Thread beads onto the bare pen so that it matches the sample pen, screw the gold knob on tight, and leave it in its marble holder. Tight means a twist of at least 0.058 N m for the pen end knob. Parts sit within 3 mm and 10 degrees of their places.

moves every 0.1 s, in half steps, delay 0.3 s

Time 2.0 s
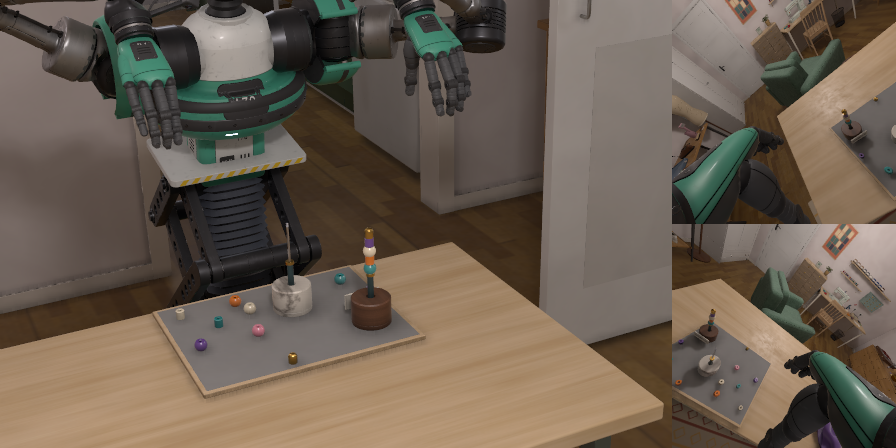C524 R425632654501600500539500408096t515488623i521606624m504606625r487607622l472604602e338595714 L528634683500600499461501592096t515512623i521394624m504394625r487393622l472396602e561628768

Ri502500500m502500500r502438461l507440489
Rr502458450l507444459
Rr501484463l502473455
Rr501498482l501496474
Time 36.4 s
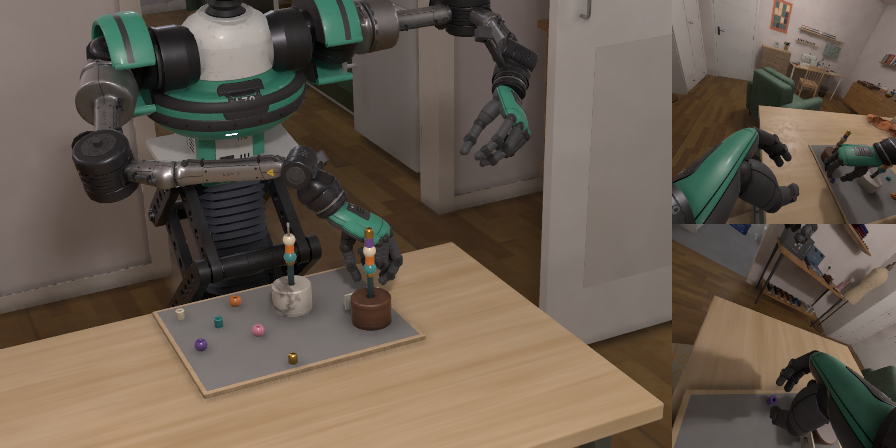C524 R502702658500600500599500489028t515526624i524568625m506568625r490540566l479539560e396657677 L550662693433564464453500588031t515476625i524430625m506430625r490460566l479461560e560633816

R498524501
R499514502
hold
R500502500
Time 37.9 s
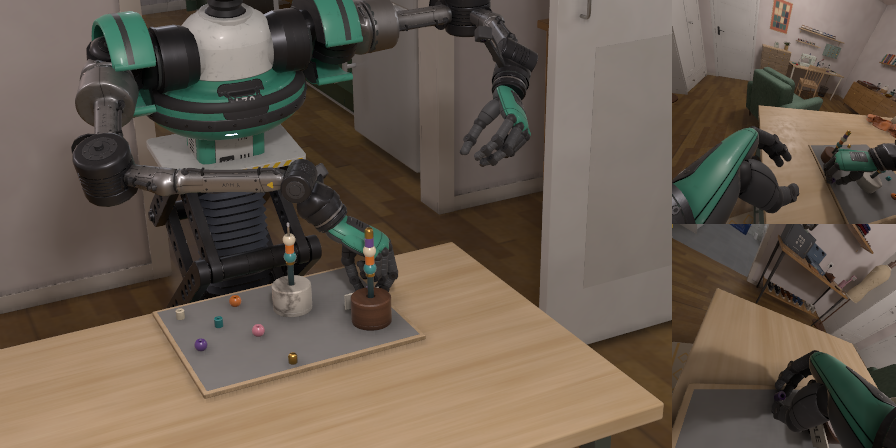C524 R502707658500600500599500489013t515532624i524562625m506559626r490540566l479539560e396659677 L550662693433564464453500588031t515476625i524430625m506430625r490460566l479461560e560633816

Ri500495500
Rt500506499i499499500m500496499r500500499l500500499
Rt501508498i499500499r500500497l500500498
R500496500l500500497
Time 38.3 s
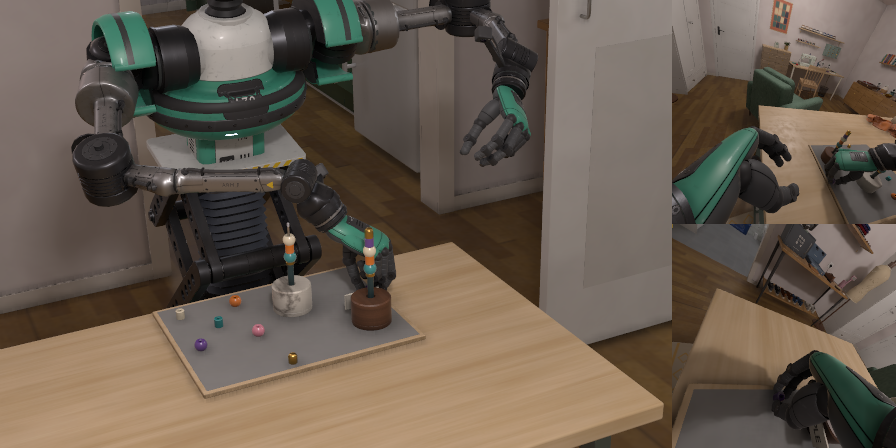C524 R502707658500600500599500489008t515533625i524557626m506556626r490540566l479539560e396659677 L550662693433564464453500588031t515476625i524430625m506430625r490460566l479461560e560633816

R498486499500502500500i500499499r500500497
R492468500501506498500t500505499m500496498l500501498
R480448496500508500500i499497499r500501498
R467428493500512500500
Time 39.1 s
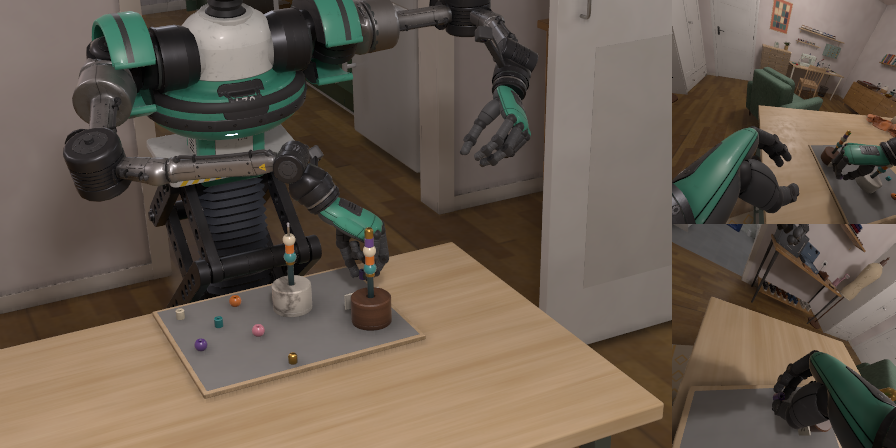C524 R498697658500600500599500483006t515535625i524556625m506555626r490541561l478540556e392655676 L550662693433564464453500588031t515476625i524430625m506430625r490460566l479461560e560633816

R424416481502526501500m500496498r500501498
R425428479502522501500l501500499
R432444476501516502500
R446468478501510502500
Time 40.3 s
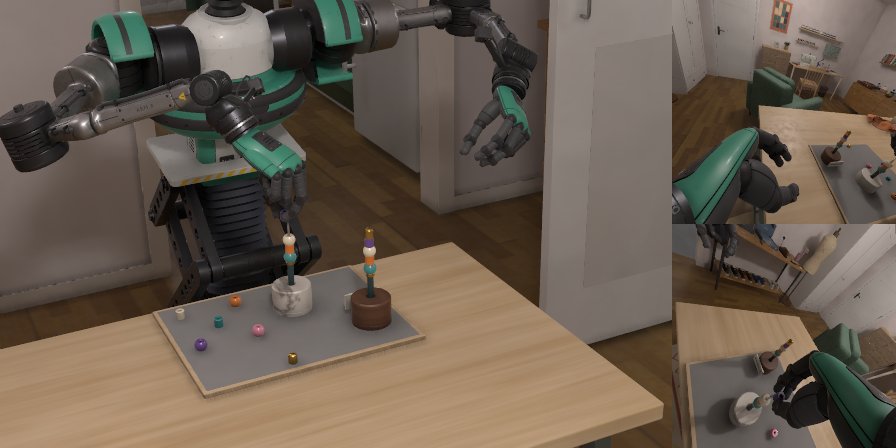C524 R470667649500600500589500455006t515535625i524557625m507555626r490542560l479540554e368643677 L550662693433564464453500588031t515476625i524430625m506430625r490460566l479461560e560633816

R503504503
R505504504
R505506504
R503508503
R501512502
R500512500
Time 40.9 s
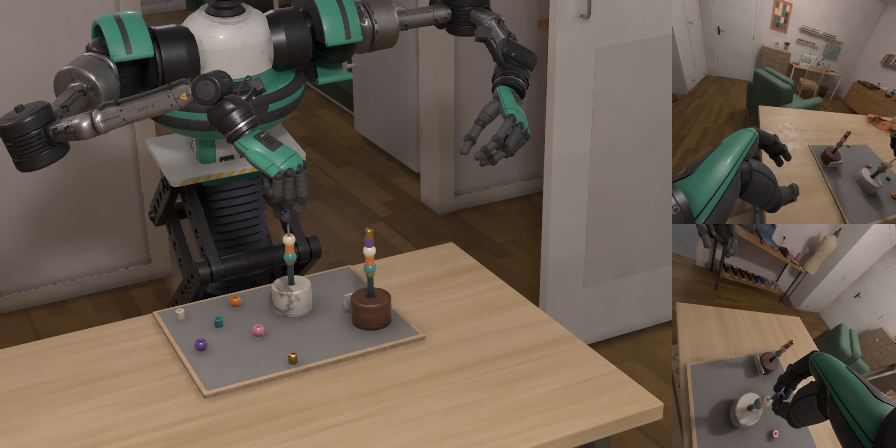C524 R470668650500600500589500455006t515535625i524557625m507555626r490542560l479540555e368643677 L550662693433564464453500588031t515476625i524430625m506430625r490460566l479461560e560633816

R500512500
R500516500
R500522500
R500524500e496500501
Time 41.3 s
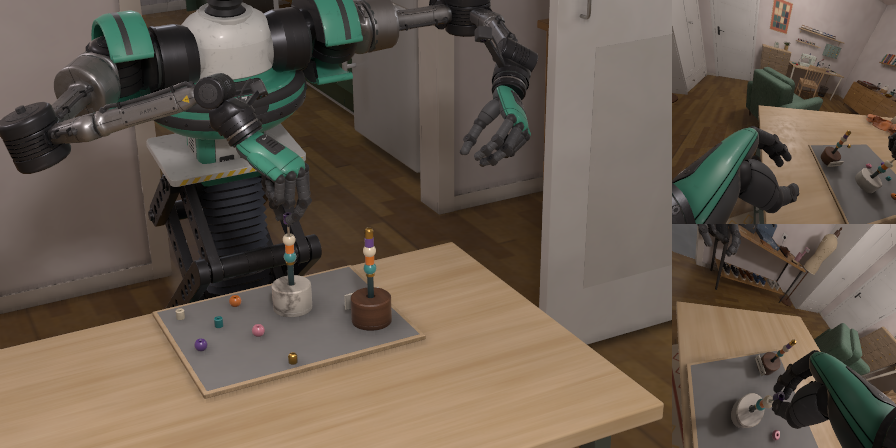C524 R471669650500600500589500455006t515535625i524557625m507555626r490542560l479540555e368643677 L550662693433564464453500588031t515476625i524430625m506430625r490460566l479461560e560633816

R500522500
R500514500
hold
hold
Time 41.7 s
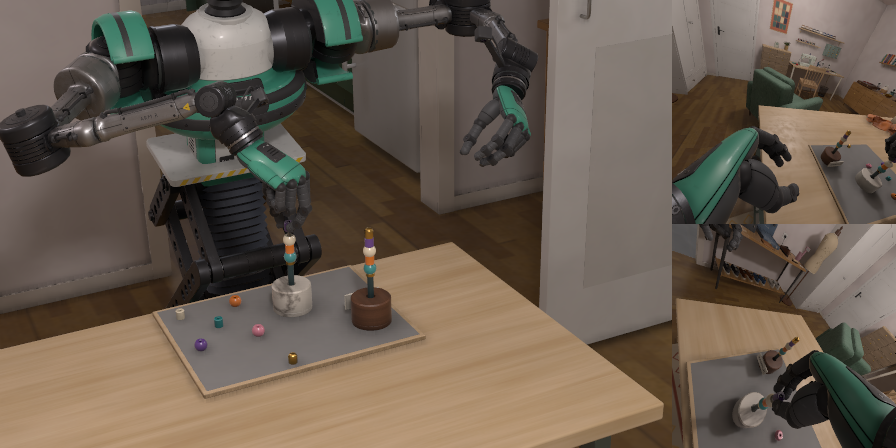C524 R471673650500600500589500455006t515535625i524557625m507555625r490542560l479540555e368644677 L550662693433564464453500588031t515476625i524430625m506430625r490460566l479461560e560633816

hold
Rt500503499m500498499
R498500499t500501500i500499500m500499500
Rt500499500i500501500m500501500
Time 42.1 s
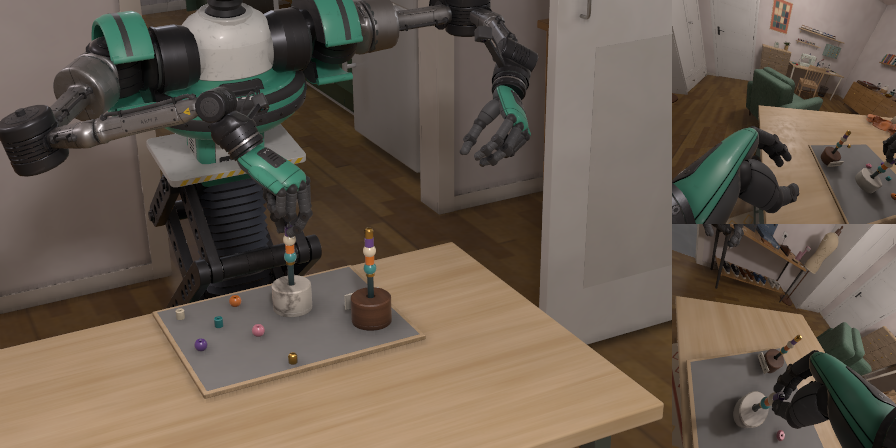C524 R471674650500600500589500455006t515535625i524557625m507555625r490542560l479540555e368645677 L550662693433564464453500588031t515476625i524430625m506430625r490460566l479461560e560633816

R500498500t500498500i500502500m500502500
R499494498t500498500i500503500m500502500
R494488490t500497500i500504500m500503500
R488490468t500493500i500508500m500509500r500500502l500500502
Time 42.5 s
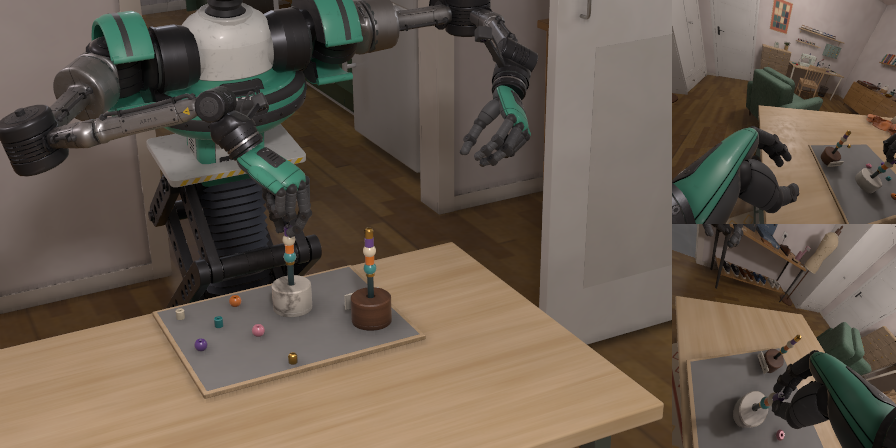C524 R471674650500600500589500455008t515534625i524557626m507556626r490542560l479540555e367644677 L550662693433564464453500588031t515476625i524430625m506430625r490460566l479461560e560633816

R487500444t500495500r500498503l500499503
R493522417i500504500r500498503
R503546403t500500499r500499503l501499502
R508564398
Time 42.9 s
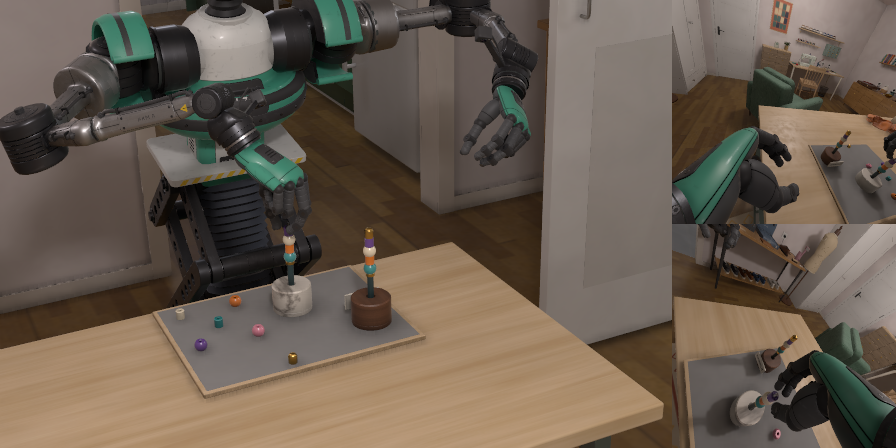C524 R470672647500600500589500455017t515530625i524562625m507561626r490542561l479540555e367644677 L550662693433564464453500588031t515476625i524430625m506430625r490460566l479461560e560633816

R511570401500500500500r500500502l500500502
R512574406l500500501
R511578412
R507576423e557514497
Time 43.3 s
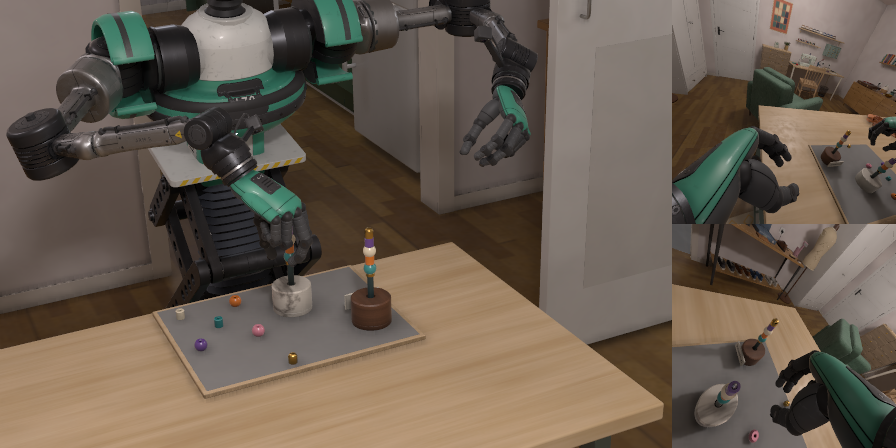C524 R469679629500600500589500455024t515527624i524566626m507566626r490540565l479539558e373647676 L550662693433565464452500588031t515476625i524430625m506430625r490460566l479461560e560633816

R504568441
R502552463
R501536484
R499518496
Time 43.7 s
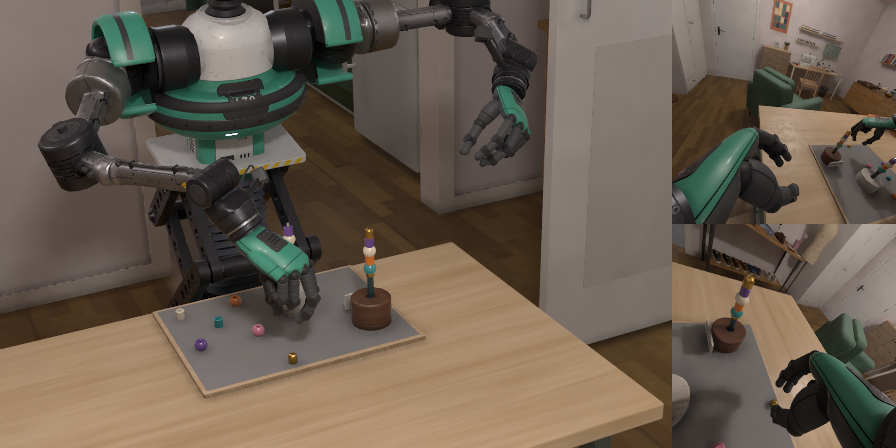C524 R471694612500600501589501455024t515527624i524566626m507566626r490540566l479539560e386651675 L550662693433565464452500588031t515476625i524430625m506430625r490460566l479461560e560633816

hold
R500502500
hold
hold
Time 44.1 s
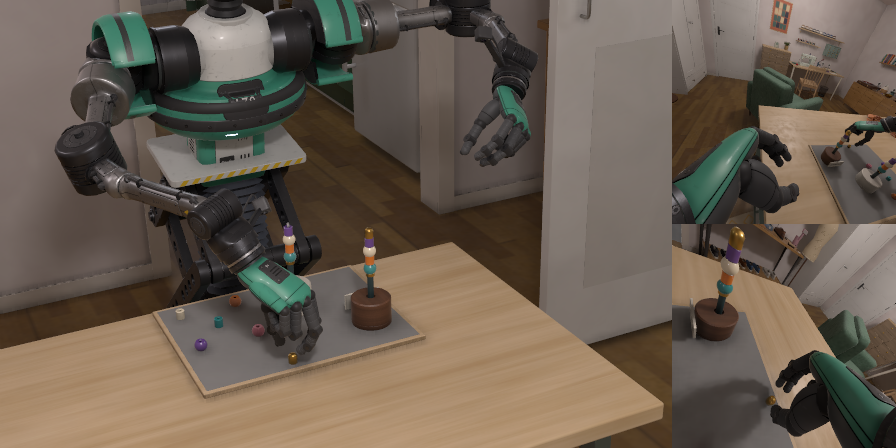C524 R471702607500600501589500455024t515527624i524566626m507566626r490540566l479539560e391653675 L550662693433565464453500588031t515476625i524430625m506430625r490460566l479461560e560633816

R500502500
R500504500
R500516500
R498528501
R497532503
R499526502
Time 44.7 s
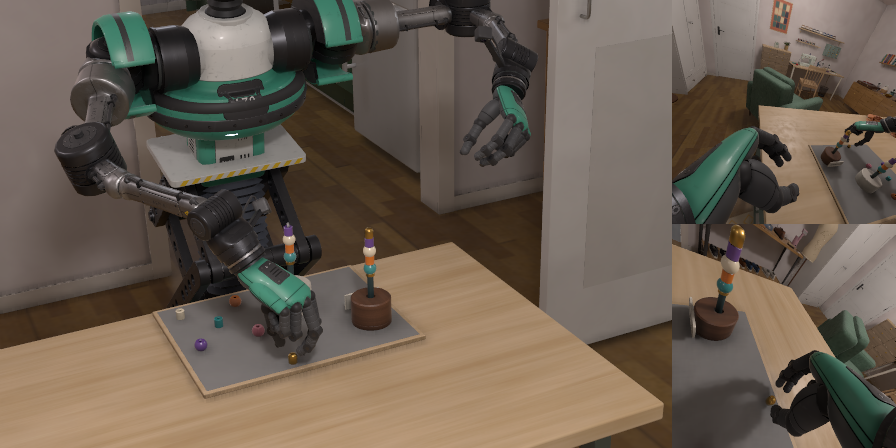C524 R472702607500600500589500455024t515527624i524566626m507566626r490540566l479539560e391653675 L550662693433564464453500588031t515476625i524430625m506430625r490460566l479461560e560633816

hold
R500506500
hold
hold
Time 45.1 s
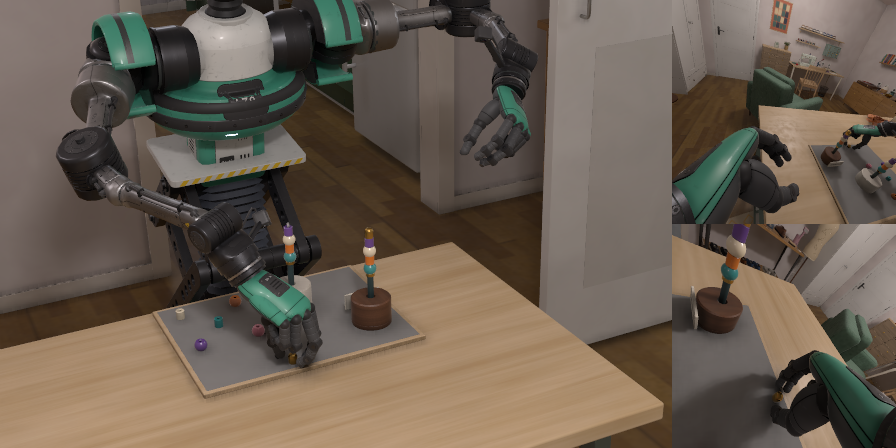C524 R471707607500600500589500455024t515527624i524566626m507566626r490540566l479539560e391655676 L550662693433564464453500588031t515476625i524430625m506430625r490460566l479461560e560633816

Rt500504500i500495500m500494499
hold
Rt500504501i500494500m500494500
Rt500504500i500494500m500495500
Rt500504500i500494500m500495500
Rt500505500i500494500m500495500
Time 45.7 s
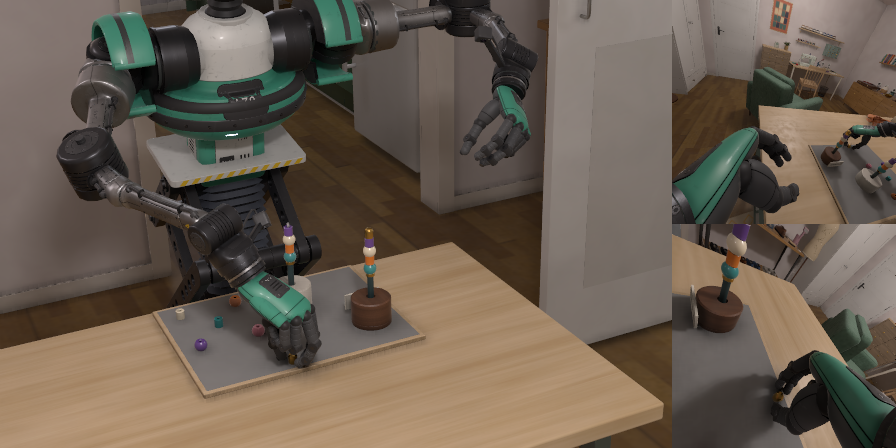C524 R471707607500600500589500455017t515530624i524562626m507562625r490540566l479539560e391655676 L550662693433564464453500588031t515476625i524430625m506430625r490460566l479461560e560633816

Rt500501500i500499499m500495500
Rm500497500
Rt501507498i499495499m499498499
Rt501508498r500500497l500500498
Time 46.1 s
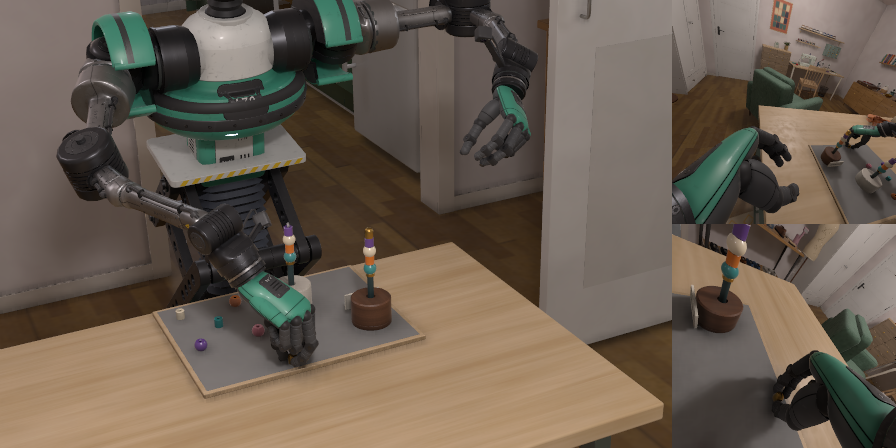C524 R471707607500600500589500455008t515533625i524557626m507556625r490540566l479539560e391655676 L550662693433564464453500588031t515476625i524430625m506430625r490460566l479461560e560633816

R501496502i499495499 L494502498
R500486506t501506498r500500497l501500497 L487506494
R499466518m500499499r499501498l501501498 L471512485499500502500
R497444532r499501498l500501498 L455516477497498503500
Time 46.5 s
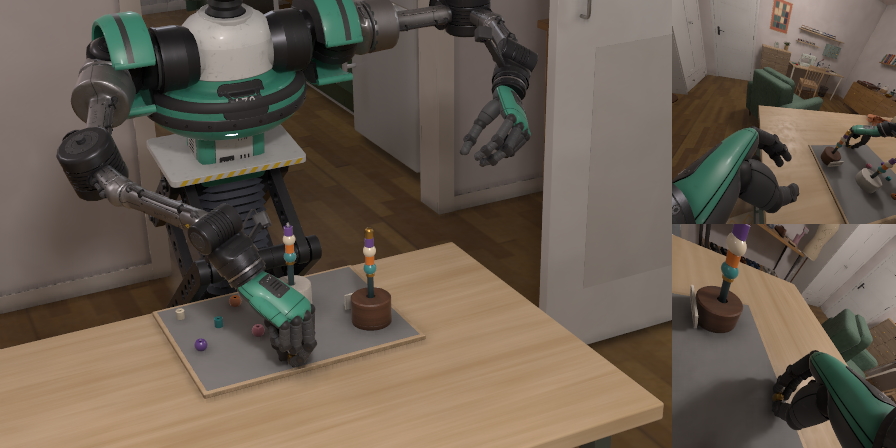C524 R471707607500600500589500455006t515534625i525556626m506554625r491540565l479539559e391655676 L550662693433564464453500588031t515476625i524430625m506430625r490460566l479461560e560633816

R497422547t501506499r500501498l500501498 L438520468496498505500
R497404555501500498500t501507498i498495498m500498499r500501498e451462496 L429526463496498505500
R498398564t501508498i498494498r500501498l500501498e455458498 L424528462496498505500
R498400574t502508498r500501498e456458500 L422528461496496507500t500500499
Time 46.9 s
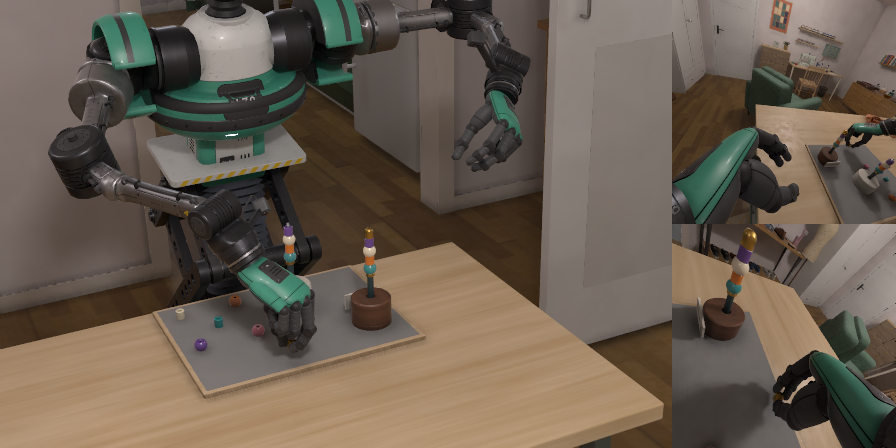C524 R471701610500600500589500455006t514534624i525556626m506554625r490541562l479540556e387654676 L545664690432563463452500588031t515476625i524430625m506430625r490460566l479461560e561635814

R498414587r500501498l500501498 L422528461496496507500
R497426599 L422528459495496509500
R498444603 L422528459495496509500e505532447
R497458599 L422528459493496509500
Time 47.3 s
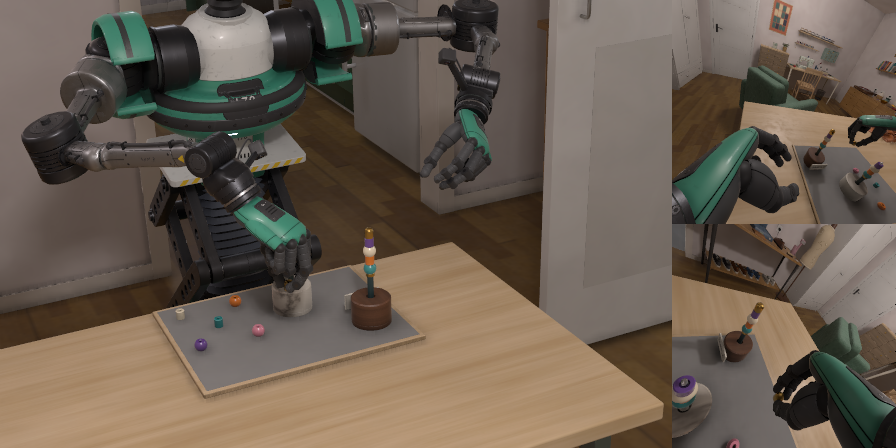C524 R471681623501600500589499455006t514535624i524556626m506554625r490542559l478541554e377647675 L530669682430560460451500587031t515476625i524430625m506430625r490460566l479461560e563640807

R496476580 L422526461493496509500
R497488553 L422528461495496509500
R500498529 L422528459496496507500
L423528457494496507500
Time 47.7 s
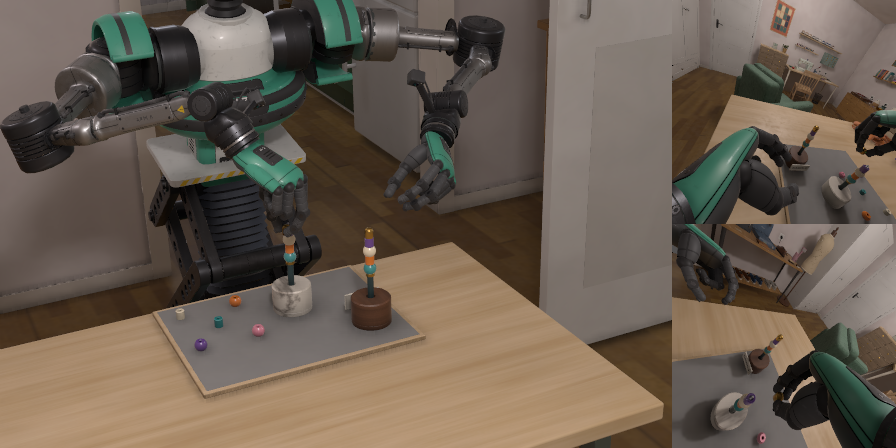C524 R470669642501600499589499455006t514535624i524556626m506554625r490542558l478541552e369643677 L514674673428554457449500586031t515476624i524430625m506430625r490460566l479461560e564647796

L422528459494496507500
L424528460496496507500
L426526460496496505500e460560445
L433526464496496505500e458550449
